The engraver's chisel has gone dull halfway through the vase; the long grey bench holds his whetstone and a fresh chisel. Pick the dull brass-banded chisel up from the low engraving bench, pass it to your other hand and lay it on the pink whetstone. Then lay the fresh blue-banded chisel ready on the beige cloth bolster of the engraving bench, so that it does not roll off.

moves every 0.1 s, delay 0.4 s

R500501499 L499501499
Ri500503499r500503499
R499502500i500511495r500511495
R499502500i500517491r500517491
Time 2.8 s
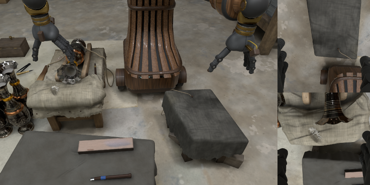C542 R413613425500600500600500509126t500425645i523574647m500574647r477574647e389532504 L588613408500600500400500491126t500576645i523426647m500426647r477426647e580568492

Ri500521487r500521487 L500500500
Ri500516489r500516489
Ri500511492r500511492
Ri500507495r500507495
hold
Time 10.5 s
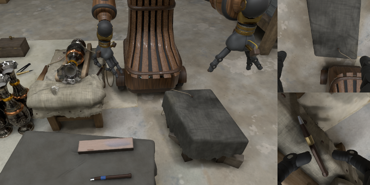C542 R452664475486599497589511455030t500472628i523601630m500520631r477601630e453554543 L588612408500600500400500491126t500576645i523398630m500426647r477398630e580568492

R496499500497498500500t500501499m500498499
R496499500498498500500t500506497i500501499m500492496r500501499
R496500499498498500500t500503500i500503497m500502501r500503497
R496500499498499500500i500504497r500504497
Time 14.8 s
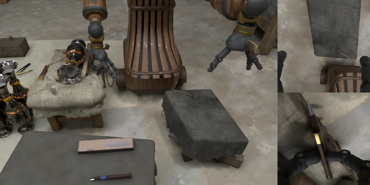C542 R446668474497599489592498461006t500487628i523597634m500510629r477597634e443553542 L588612408500600500400500491126t500576645i523398630m500426647r477398630e580568492

R498489500
R498487499i500499500r500498501
R498489499i500501499r500498501
R499494500
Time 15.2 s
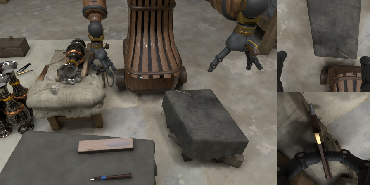C542 R446667473497599489592498461006t500487628i523590639m500510630r477590639e442552543 L588612408500600500400500491126t500576645i523398630m500426647r477398630e580568492

Rr500497501
hold
Rr500497501
R500499499t500506497m500491495r500496502 L499501499t500496500m500504500
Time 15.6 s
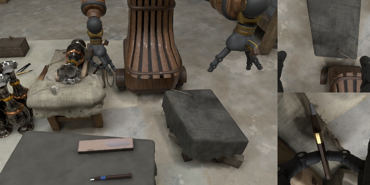C542 R446662473497599489592498461006t500487628i523586642m500510630r477586642e440550545 L588612408500600500400500491126t500576645i523398630m500426647r477398630e580568492

R501493499500498500500 L497498496499502501500t500488500m500512500
R503484499499496501500 L494493492498504502500m500512500
R506472498499493502500 L489487488497506505500t500490499m500511499
R508464496499491502500 L485483484496509507500t500492499m500511499
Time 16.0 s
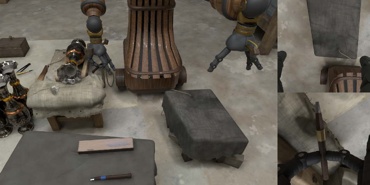C542 R446661474497599489592498461004t500487628i523584643m500510630r477582643e440550546 L588612408500600500400500491126t500576645i523398630m500426647r477398630e580568492

R509460491498490503500 L483480481494511507500t500493500m500512500
R509460485497489504500 L482478479494512508500t500494500m500513500
R508462474497488504500 L482478478494512509500t500494500m500513501
R508465465497487504500 L482479478493512509500t500493500m500512500
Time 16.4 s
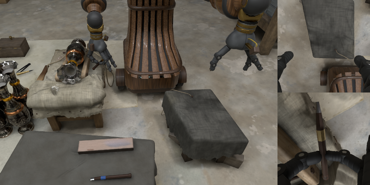C542 R447655473497599488594499465004t500488628i523584643m500510630r477579645e440547549 L586610406497600498400497495109t500565645i523398630m500438647r477398630e579568490

R507466460497486504500 L481479479493513509500t500492500m500512500
R507467459497485505500 L482479479494513509500t500491500m500512500
R507467459497485505500 L482479478494512509500t500490500m500512500
R507467458497486504500 L482479478493512509500t500490500m500512500
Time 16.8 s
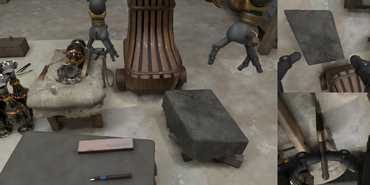C542 R451635466494598483599504484004t500488628i523584643m500510630r477579645e442544553 L577599396482598490403484516085t500557645i523398630m500454647r477398630e579566483

R507468458497486504500 L482478479493512509500t500490500m500511500
R507468459497485505500 L482479479494512509500t500491500m500505500
R507467459497485505500 L482479478494512508500t500489500m500504500
R506467459497485505500 L482479478493512508500t500488500
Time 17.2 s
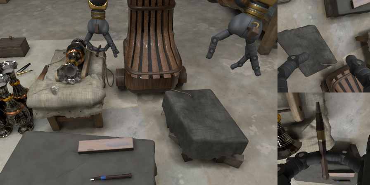C542 R455620448491597477599511506004t500488628i523584643m500510630r477579645e447552545 L569589386467593485410474536062t500548645i523398630m500468647r477398630e580564475

R506467458497486504500 L481479478493512509500t500488500
R507468458497486504500 L481478478494512509500t500497499m500502499
R507468458497486505500 L481478478494512509500t500496499i500501500m500507498r500501500
R507467459497486505500 L479479479493512509500t500495500i500499499m500500501r500499499
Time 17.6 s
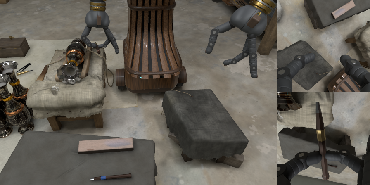C542 R458605430490595470594518527004t500488628i523584643m500510630r477579645e452560531 L561579377452586484423468555042t500537645i523398630m500477647r477398630e581560466

R509468459497486504500 L477479480493512509500t500496499i500499499m500502499r500499499
R511469459497486504500 L475480482494512509500t500493498i500500499m500507497r500500499
R514469459496486504500 L473481484494512509500t500499500i500497498m500499500r500497498
R516469459496486504500 L471481485493512508500t500498501i500496496m500496502r500496496
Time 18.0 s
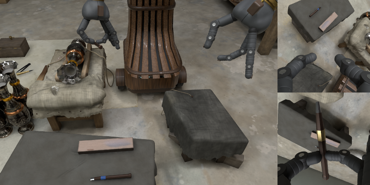C542 R461590411491593464585527546004t500488628i523584643m500510630r477579645e458567512 L552569368438577486440465571030t500529645i523399630m500481646r477399630e581554455

R517470460497487504500 L471481486493512508500i500496496m500494502r500496496
R517470460497487504500 L470482487494512509500i500496496r500496496
R518470459497486504500 L470483487494512509500i500498498r500498498
R518471459497486504500 L471482486493512508500
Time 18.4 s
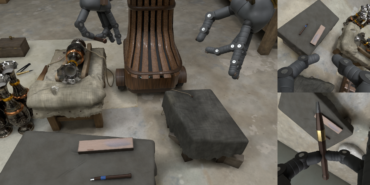C542 R467575393494590457571534562004t500488628i523584643m500510630r477579645e465569490 L541559360426567492459465585020t500523644i523402633m500485644r477402633e578547446

R518471460497486504500 L470482486493512508500
R518470461496486504500 L470482487494512509500
R517472462496487504500 L472484487494511508500i500498498r500498498
R515474465497489503500 L476486488494509507500
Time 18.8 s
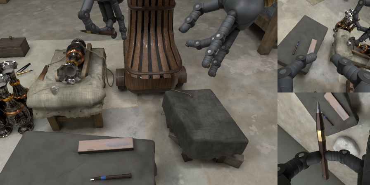C542 R475561375497588452554542573004t500488628i523584643m500510630r477579645e475564469 L528550354417556501481470594026t500523645i523401632m500480647r477401632e573538437

R511480473498491502500 L481489491496507505500
R507488482498494502500 L487493494498505503500i500495495r500497498
R503495491499497501500 L494497496
Lr500496496
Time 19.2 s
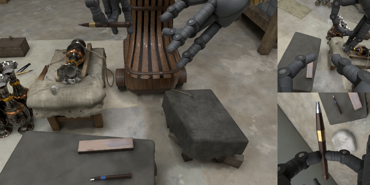C542 R483548358502585448534548581004t500488628i523584643m500510630r477579645e480556451 L515542349412546512502479598026t500523645i523402633m500479647r477402633e570524427

Lr500496496
Lr500497497
hold
hold
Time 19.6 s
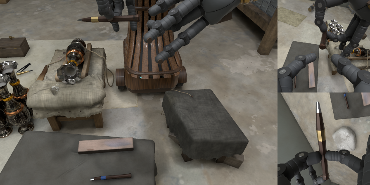C542 R487541350504584447525551583004t500488628i523584643m500510630r477579645e481550443 L509538347410541517511483598026t500523645i523402634m500479647r477401633e568512422

L499502498
R499502499 L498503498
hold
L499502498
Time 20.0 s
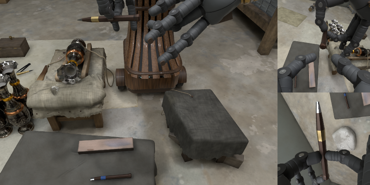C542 R487541350505584447525551582004t500488628i523584643m500510630r477579645e481551443 L509538347410541517511483598026t500523645i523402633m500479647r477398629e568513422

hold
hold
hold
R499504499 L499504499
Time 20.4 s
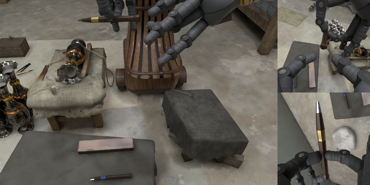C542 R487541350505584447525551582004t500488628i523584643m500510630r477579645e481551443 L509538347410541517511483598026t500523645i523402633m500479647r477398629e568512422

R499507499e503506500 L499508499e501511502
R499511499e503510499 L499512499e501516501
R499514499e504513500 L500514498500500500500e501517501
R499516499e504515500 L500516498e501518501
R499520500e504518500 L499520499e501521501
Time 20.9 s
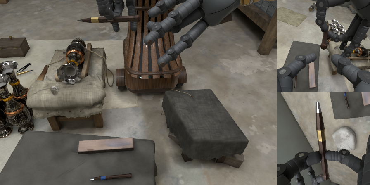C542 R487542350505584447525551582004t500488628i523584643m500510630r477579645e481551444 L509539346410541517511483598026t500523645i523402633m500479647r477398629e568512421

R499523499e503520501 L499523499e501522501
R499526499e503521503 L499526498e501521500
R500526499e503521503 L499526498e501521500
R500523499e503520501 L499523499e501522501
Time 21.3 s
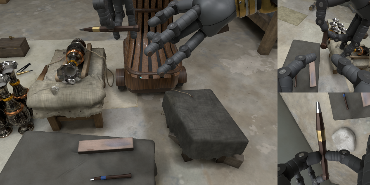C542 R487547350505584446525551582004t500488628i523584643m500510630r477579645e481557443 L509545346410541517511484598026t500523645i523402633m500479647r477398629e568518422

R499520499e503519500 L500521499e501522501
R499520500e503519500 L500521499e501522501
R499521500e503519500 L499521498e501521500
R499521499e503520500 L499522499e501522500
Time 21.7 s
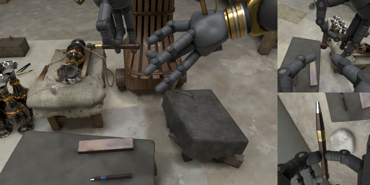C542 R487558350505584447525551582004t500488628i523584643m500510630r477579645e481566444 L509555346410541517511484598026t500523645i523402633m500479647r477398629e568527421

R499522499e503520500 L499522499e501522501
R500521499e503519500 L499521499e501522501
R500520499e503519500 L499519499e501521501
R499520500e503519500 L500521499e501521500
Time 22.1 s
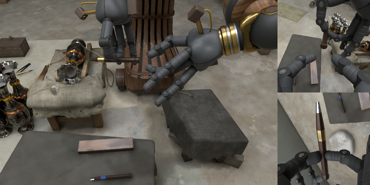C542 R487566350505584447525551582004t500488628i523584643m500510630r477579645e481575444 L509563346410541517511484598026t500523645i523402633m500479647r477398629e568536421

R499521500e503520500 L500522499e501521500
R499521499e503519500 L499521498e501522500
R499522499e503520500 L499522499e501522500
R499521499e503520500 L499522499e501522501
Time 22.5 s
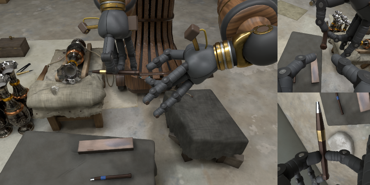C542 R487576349505584447525551582004t500488628i523584643m500510630r477579645e481584444 L509573346410541517511484598026t500523645i523402633m500479647r477398629e568545422

R500520499e503519500 L500521499e501522501
R500520500e503519500 L500520499e501521501
R499520500e503519500 L500520499e501521500
R499522499e502520500 L499522499e501521500
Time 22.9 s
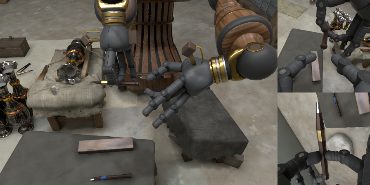C542 R487585350505584447525551582004t500488628i523584643m500510630r477579645e481593444 L509582346410541517511484598026t500523645i523402633m500479647r477398629e568554421

R499522499e502520500 L499522499e501522500
R499522500e503520501 L499522499e501522500
R500521500e503519500 L499521499e501521500
R500520499e503519499 L500520499e501521500
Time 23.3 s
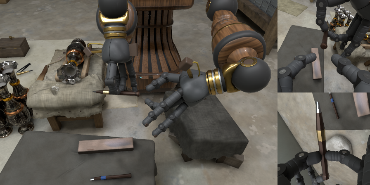C542 R487594350505584447525551582004t500488628i523584643m500510630r477579645e481602444 L509591346410541517511484598026t500523645i523402633m500479647r477398629e568563422

R499520499e502519499 L500521499e501522501
R499521500e502520500 L500522499e501522501
R500522500e503520500 L499522499e501522500
R500523499e503520500 L499523499e501522500
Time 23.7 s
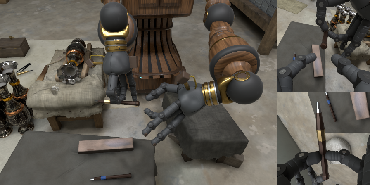C542 R487602350505584447525551582004t500488628i523584643m500510630r477579645e481611445 L509599346410541517511484598026t500523645i523402633m500479647r477398629e568572422

R499522499e502520500 L499522499e501522500
R499521500e502520500 L500521499e501522501
R500521500e502519500 L500521499e501522501
R500522499e502519500 L500522499e501521500
